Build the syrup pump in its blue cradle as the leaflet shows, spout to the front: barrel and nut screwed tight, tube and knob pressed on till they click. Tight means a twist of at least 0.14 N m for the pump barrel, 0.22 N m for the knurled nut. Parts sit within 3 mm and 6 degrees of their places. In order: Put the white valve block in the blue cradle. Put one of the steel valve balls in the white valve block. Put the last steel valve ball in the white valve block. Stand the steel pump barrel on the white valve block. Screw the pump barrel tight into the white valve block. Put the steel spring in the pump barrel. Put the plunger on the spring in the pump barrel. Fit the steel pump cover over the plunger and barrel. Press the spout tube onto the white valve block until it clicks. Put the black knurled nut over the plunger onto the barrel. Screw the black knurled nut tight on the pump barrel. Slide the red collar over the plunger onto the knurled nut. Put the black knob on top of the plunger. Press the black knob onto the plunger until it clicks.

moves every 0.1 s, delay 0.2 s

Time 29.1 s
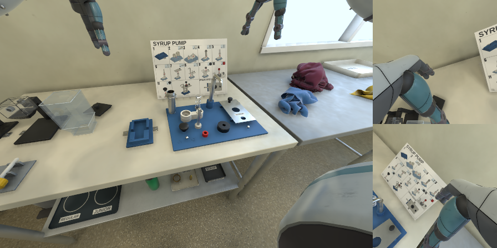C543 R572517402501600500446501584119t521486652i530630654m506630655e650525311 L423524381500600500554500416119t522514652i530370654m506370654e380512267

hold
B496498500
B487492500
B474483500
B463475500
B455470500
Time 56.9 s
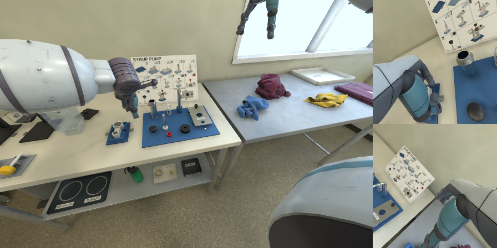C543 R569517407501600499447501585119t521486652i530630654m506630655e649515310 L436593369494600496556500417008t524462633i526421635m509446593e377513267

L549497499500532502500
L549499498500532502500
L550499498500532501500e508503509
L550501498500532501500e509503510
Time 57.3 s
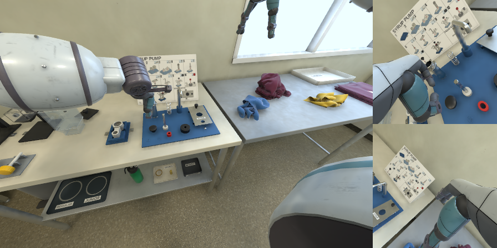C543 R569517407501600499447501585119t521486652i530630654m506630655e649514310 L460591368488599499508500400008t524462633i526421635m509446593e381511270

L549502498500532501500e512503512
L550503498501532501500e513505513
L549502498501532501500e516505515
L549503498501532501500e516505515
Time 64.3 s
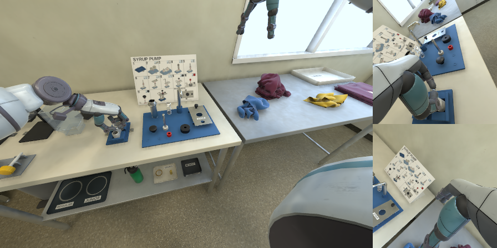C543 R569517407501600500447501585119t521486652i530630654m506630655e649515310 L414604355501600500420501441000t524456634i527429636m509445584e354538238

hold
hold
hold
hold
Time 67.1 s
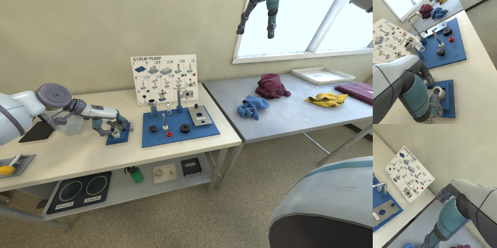C543 R569517407501600500447501585119t521486652i530630654m506630655e649515310 L411610357500600500420500440014t524466633i526418635m509445593e354541238

L500485500
L500480500e500488500
L500479500e500487500
L500481500e500490500
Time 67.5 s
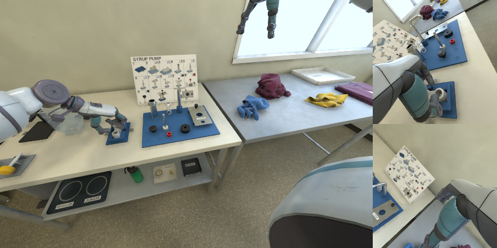C543 R569517407501600500447501585119t521486652i530630654m506630655e649515310 L411606357500600500420500440014t524466633i526418635m509445593e354540238

L500487500e500494500
hold
hold
hold
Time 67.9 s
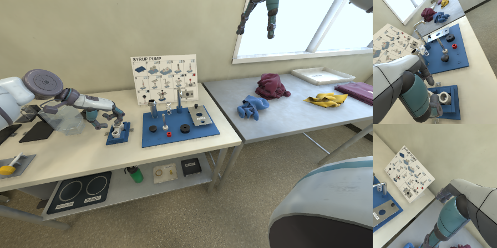C543 R569517407501600500447501585119t521486652i530630654m506630655e649515310 L411599357500600500420500440014t524466633i526418635m509445593e354536238

L500500500
hold
Lt501504505i499495507m499500505
Lt501516516i500480517m498494527
Lt501531520i503464519m498465553
Lt501537515i505464511m500435554
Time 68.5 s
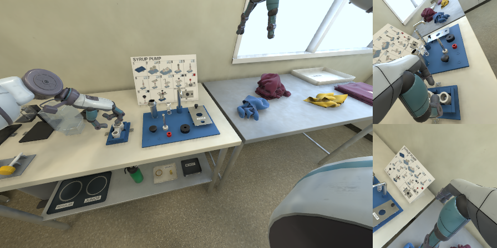C543 R569517407501600500447501585119t521486652i530630654m506630655e649515310 L411599357500600500420500440017t524468636i525414640m508446596e354535238

Lt498532504i504476502m502438533
Lt496518498i506490499m502456509
Lt497508498i504495499m501480500
Lt498503499
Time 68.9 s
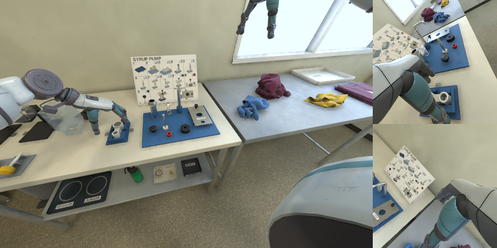C543 R569517407501600500447501585119t521486652i530630654m506630655e649515310 L411599357500600500420500440110t524509653i530373654m508383655e354535238

hold
L500498500500499500500t500497501i501502501m500501500
L500488500500496500500t500494502i501506501m500505500
L500475500500492500500t500491501i500509500m500509499
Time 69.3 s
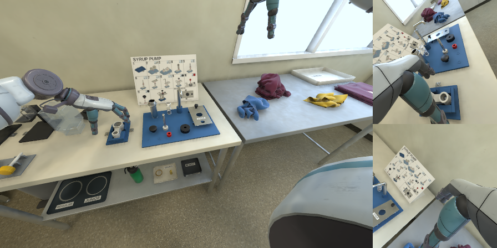C543 R569517407501600500447501585119t521486652i530630654m506630655e649515310 L411599357500600500420500440119t522514652i533371654m509370655e354535238

L501463500500487500500t500489501i500510500m500511500e498472491
L501456501500482500500t500489500i500509500m500511500
L502451503500478500500t500490499i500510500m500511500
L503449504500476500500t499490500i500510500m500511500e504457492
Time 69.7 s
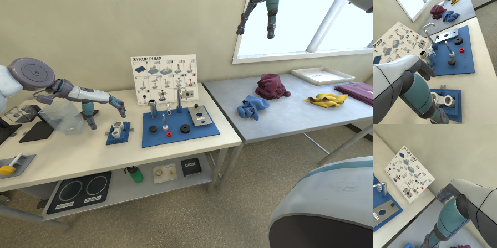C543 R569517407501600500447501585119t521486652i530630654m506630655e649515310 L411585357500600500432500426097t522501654i534384655m509382654e354525235

L505447507500476500500t499490500i500510500m500511500e508454496
L507446508500476500500t500490500i500510500m500511500e511455499
L509448511500476500500t500490500i500511500m500511500e515456504
L510450514500475501500t500491500i500511500m500511500e520455509
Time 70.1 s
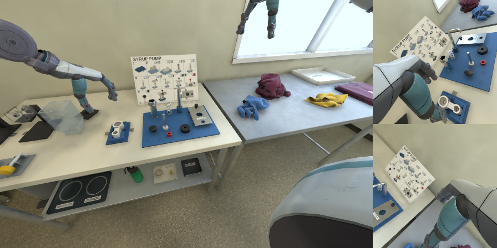C543 R569517407501600499447501585119t521486652i530630654m506630655e649515310 L413566359500600500458500409075t521490654i534395655m509394654e355511232

L514453519500475501500t500491500i500511500m500511500e525456516
L518455524500476500500t500491500i500505500m500505500e530458522
L522463531500476500500t500502500i500501500m500501500e537461531
L526474537500475501500t500499500i500503500m500502500e543466538
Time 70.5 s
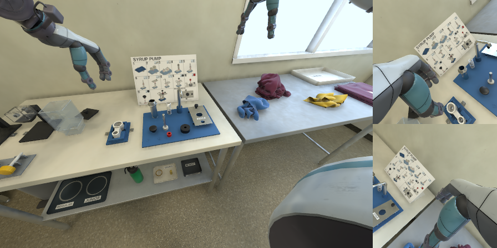C543 R569517407501600500447501585119t521486652i530630654m506630655e649515310 L419543367501600500497500400048t521477653i533409655m509409654e366489238

L529486541500475501500i500502500m500501500e548472544
L531499543500475501500t500495500m500502500e551481547
L528517540500476501500i500502500m500501500e548493547
L525531534501476501500t501493499i500503499m500503499e538512548
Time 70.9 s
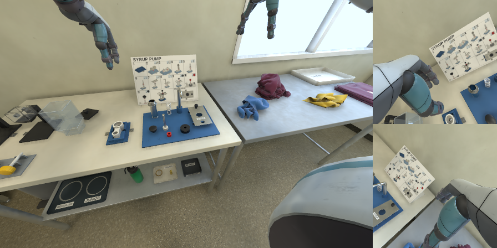C543 R569517407501600499447501585119t521486652i530630654m506630655e649515310 L430536383501600499533499405046t521477653i533411655m509410654e385478255

L518543526501475501500t500499500i500500499m501500500e530520542
L513550519500475501500i500498500m501500500e529520537
L509554512500476501500t500501500e528518532
L507553508500477501500e526518528
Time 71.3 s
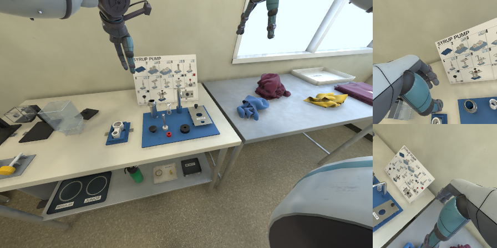C543 R569517407501600499447501585119t521486652i530630654m506630655e649515310 L438551395501600500564499423041t521473653i533412654m509411654e400483273

L505549504500479501500e522519524
L502543503500481501500e519519521
L500536501500486500500e513517516
L500527500500491500500
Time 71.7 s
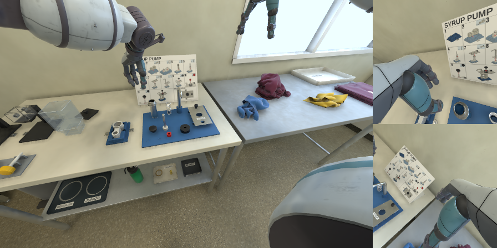C543 R569517407501600500447501585119t521486652i530630654m506630655e649515310 L440569397500600500583500444042t522473653i533410655m509411654e407489281

L500515499
L501505500
L500500500500500500500
hold
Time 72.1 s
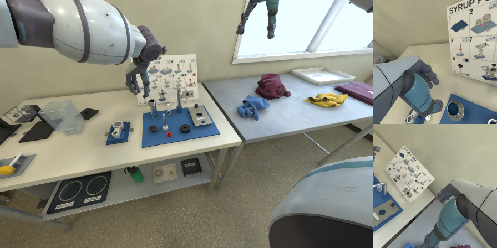C543 R569517407501600499447501585119t521486652i530630654m506630655e649515310 L440578397500600500588500453042t522473653i533410655m510411654e411495286

L501499500500499500500
L506496500500497500500
L513492499500493500500e509503506
L520493499500487501500e513516513
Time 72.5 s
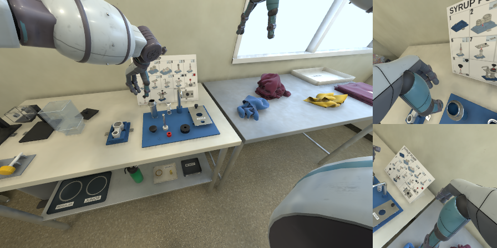C543 R569517407501600500447501585119t521486652i530630654m506630655e649515310 L441578397501600500589500455042t522473653i533410655m509411654e412495286

L524499499499483501500e516528518
L520507499499485500500e512532517
L514509500500490500500e507527512
L506507500
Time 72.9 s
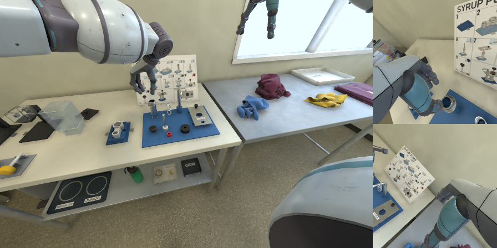C543 R569517407501600500447501585119t521486652i530630654m506630655e649515310 L449576397500600500596500472042t522473653i533410655m510411654e416501291

hold
L500500499
hold
hold
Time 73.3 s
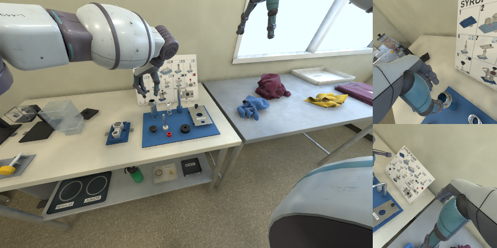C543 R569517407501600500447501585119t521486652i530630654m506630655e649515310 L451578397500600500598500478042t522473653i533410655m510411654e418507294

hold
hold
hold
L500500500
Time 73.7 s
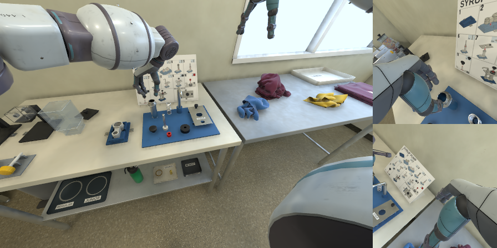C543 R569517407501600499447501585119t521486652i530630654m506630655e649515310 L451579397500600500597500478042t522473653i533410655m510411654e418507294

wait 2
L500509500e497513503
L500518500e494524504
L500523500e494529505
L500521501e494529504
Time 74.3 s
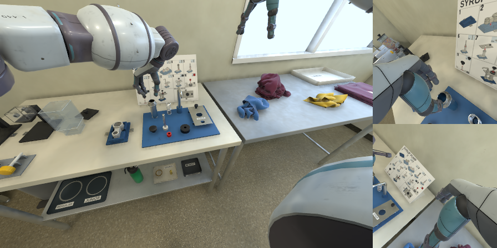C543 R569517407501600500447501585119t521486652i530630654m506630655e649515310 L451581397500600500597500478042t522473653i533410655m510411654e417512295

Re500500500 L500517500e496526503
L500513500e497518502
Le498511501
L500502500
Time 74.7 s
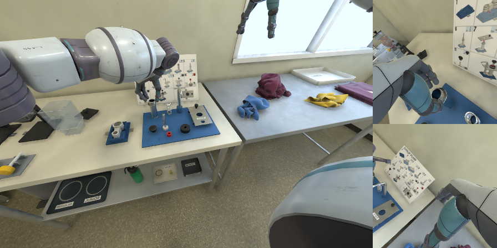C543 R569517407501600500447501585119t521486652i530630654m506630655e649515310 L451588397500600500597500478042t522473653i533410655m510411654e415521295

L500500500
hold
hold
hold
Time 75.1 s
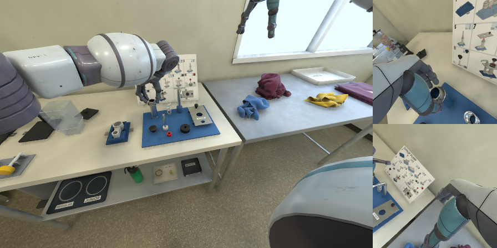C543 R569517407501600500447501585119t521486652i530630654m506630655e649515310 L451589397500600500597500478042t522473653i533410655m510411654e415523296

Lt500497500i500504500m500503500
Lt500495500i500505500m500505500
Li500505500
Lt500496500i500505500m500505500
Lt500502500i500505500m500505500
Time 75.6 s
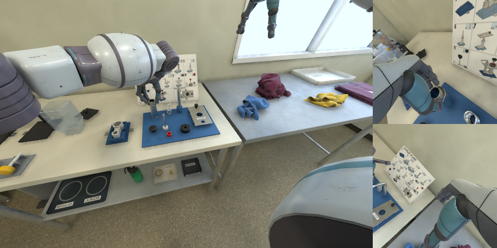C543 R569517407501600500447501585119t521486652i530630654m506630655e649515310 L451590397500600500597500478035t522470653i533414655m509414654e415523296

Li500505500
Li500505500m500499500
Li500505500
Li500503500
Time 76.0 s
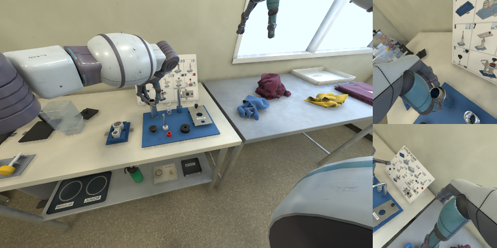C543 R569517407501600500447501585119t521486652i530630654m506630655e649515310 L451590397500600500597500478032t522471653i533420655m510418654e415523296

Lt500492499i500503499m499505499
Lt501487498i499504498m499507498
hold
Lt501488497i499506498m500506498
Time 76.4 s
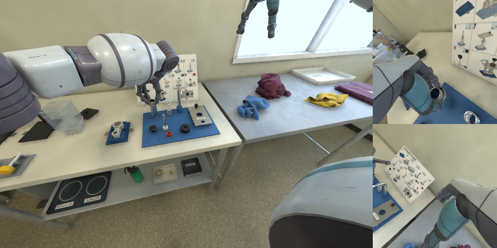C543 R569517407501600500447501585119t521486652i530630654m506630655e649515310 L451590397500600500597500478029t521470653i534422655m509419654e415523296

Lt501486497i499508498m500507498
Lt501484497i499509498m500508498
hold
Lt501484496
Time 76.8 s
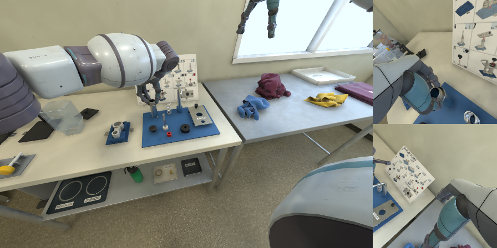C543 R569517407501600500447501585119t521486652i530630654m506630655e649515310 L451590397500600500597500478027t522468653i534422654m509419654e415523296

hold
L500498500
L499489499500499500500e500498500
L495479497500496500500e499494499
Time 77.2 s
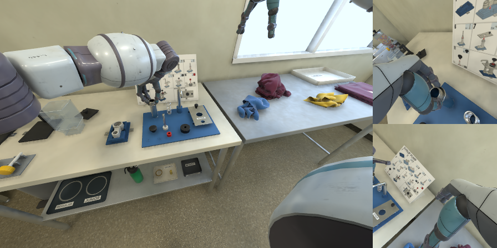C543 R569517407501600500447501585119t521486652i530630654m506630655e649515310 L451589397500600500597500478027t521468653i534422655m509419655e415523296

L485472492500490500500t502482496i498510497m499509497e496492498
L476474485500484500500t502480495i498511496m499510496e491491495
Re500501500 L466477480500479500500t502478494i498512496m499511495e487484491
L459481476499476500500e486470486
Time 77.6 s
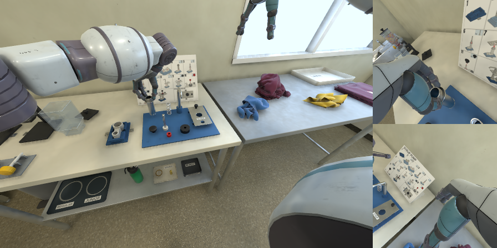C543 R569518407501600499447501585119t521486652i530630654m506630655e649515310 L447582395500600500599500488027t521468653i534422655m509420655e414522295

L455489473499475500500e486465484
L454491473499475501500e489462483
L454494473499476501500e490467484
L455494475499476500500e490472484
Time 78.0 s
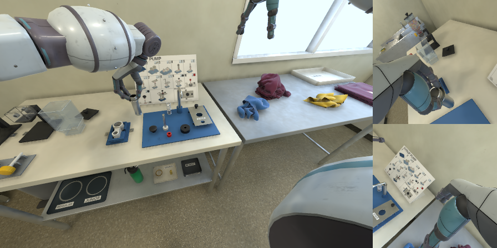C543 R569517407501600499447501585119t521486652i530630654m506630655e649515310 L430576385500600501598500521026t521468653i534423654m508420654e408512290

L460499477499478500500e491481487
L466502480499482500500e489492490
L477508486499489500500
L488513492499495500500
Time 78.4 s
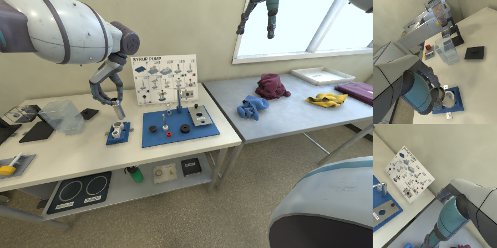C543 R569517407501600500447501585119t521486652i530630654m506630655e649515310 L413575375500600500586500552026t521468653i534423654m508420654e403501284

L495510497
hold
hold
hold
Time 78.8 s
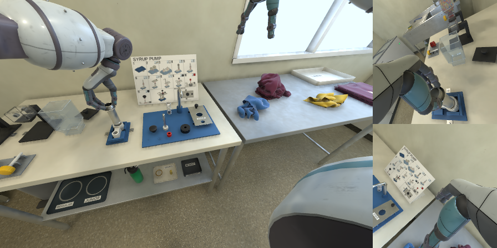C543 R569517407501600500447501585119t521486652i530630654m506630655e649515310 L408579371500600500582500558026t521468653i534423654m508420654e399502282

hold
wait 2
L500498500
hold
hold
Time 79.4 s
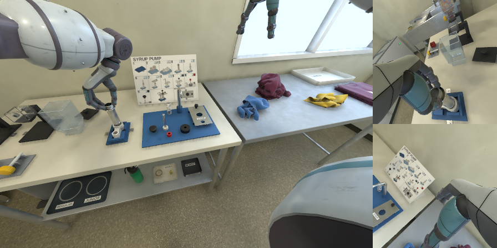C543 R569517407501600500447501585119t521486652i530630654m506630655e649515310 L408579371500600499582500557026t521468653i534423654m508420654e399502282

hold
L497503491508499498500
L495507484514499495500
L494506485512500495500
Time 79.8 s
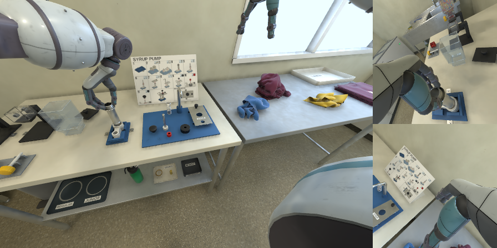C543 R569517407501600500447501585119t521486652i530630654m506630655e649515310 L408579372500600499582500557026t521468653i534423654m508420654e399502282

L497503492506500497500
L500502497502500499500
L501501499
L500501498
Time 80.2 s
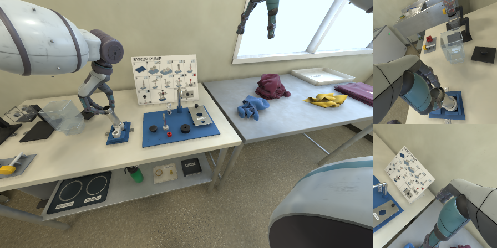C543 R569516407501600500447501584119t521486652i530630654m506630655e650515311 L406581368505599515581487557026t521468653i534423654m508420654e388501273

hold
L499500499498500500500
L501500503496500501500
L503501508494500503500
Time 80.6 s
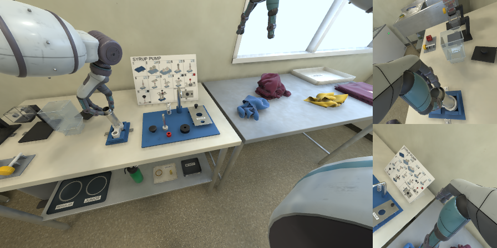C543 R569517407501600499447501585119t521486652i530630654m506630655e649515310 L406582366505599515581487557026t521468653i534423654m508420654e386501271

L504501512492500504500e523502519
L503502512492500503500e524503520
L503501510493500502500
L501503505
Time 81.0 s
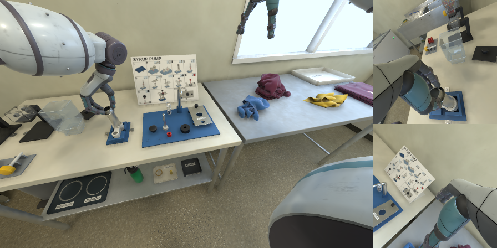C543 R569517407501600500447501585119t521486652i530630654m506630655e649515310 L407583369502600507582494558026t521468653i534423654m508420654e393503277

L500503502499500501500
hold
hold
hold
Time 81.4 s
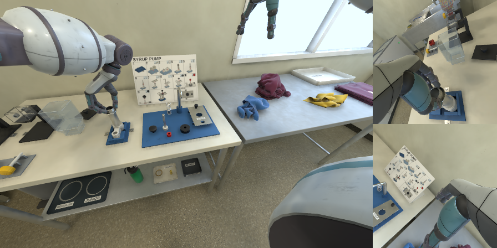C543 R569517407501600499447501585119t521486652i530630654m506630655e649515310 L407584371500600500582500558026t521468653i534423654m508420654e398505282

hold
hold
L500500500500523500500t502480495i498510497m501509497
L500500501500547500500t502482495m501508497e476480474
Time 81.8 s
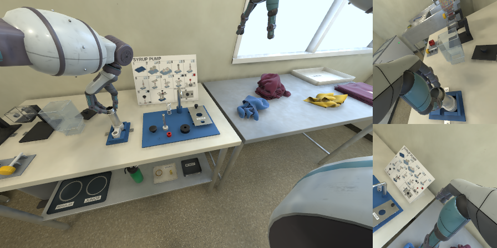C543 R569517407501600500447501585119t521486652i530630654m506630655e649515310 L407584371500600500582500558026t521468653i534423654m508420654e398505282

L500500500501557500500t502483496i498509497
L500501500501558499500t501484496i498508497m500507497e464482460
L500501500501558499500t501485497m500507498
L500501500501558499500e458498454
